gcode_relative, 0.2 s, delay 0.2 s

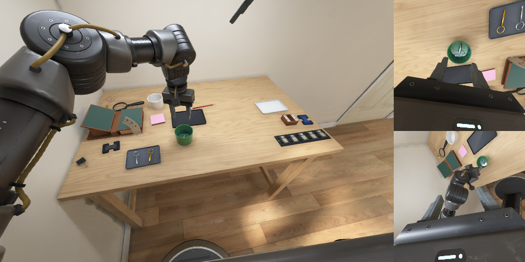R 587 -122 531, 18 56 -81, -28 -75 -59, 80. L 607 -1 170, 1 -2 -100, 32 95 -2, 53. Base. Camera 129 -10 582, 68 -8 -73, -12 -99 0

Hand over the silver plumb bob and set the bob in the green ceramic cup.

T2 G91 G1 X0.0 Y0.2 Z0.3 A0.0 B0.0 C0.0 S70.2
